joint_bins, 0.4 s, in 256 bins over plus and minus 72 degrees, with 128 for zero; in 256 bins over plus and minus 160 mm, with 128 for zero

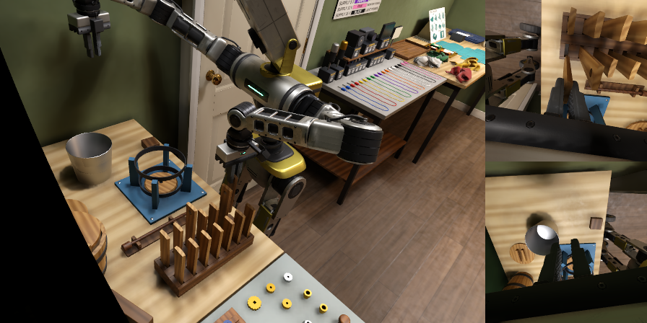R joints 128 49 -107 65 -73 111 -91, 481 -380 392, 0 0 -100, -96 -28 0, 16. L joints 127 50 -118 133 -71 76 -16, 310 172 214, 0 0 -100, 100 -2 0, 9. Torso joints 466. Base. Camera 815 708 864, -55 -56 -62, -78 61 14

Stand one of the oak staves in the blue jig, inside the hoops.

128 128 128 128 128 128 128 38 125 103 146 111 139 131 96 1 128 128 128 128
